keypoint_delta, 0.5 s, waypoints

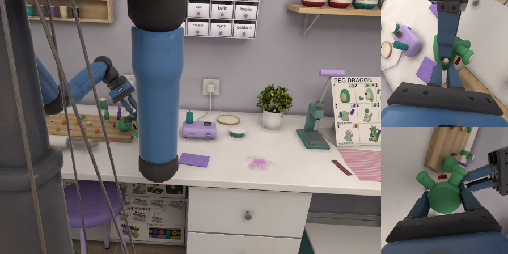R -168 519 1163, -32 55 77, -46 -80 38, 72. L -207 500 1209, 57 80 -17, -75 43 -50, 17. Base. Camera 626, 1 42 91, 100 -4 0

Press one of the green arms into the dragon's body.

R498498503492488507502502496 L497494501488508496510495511 B500500500
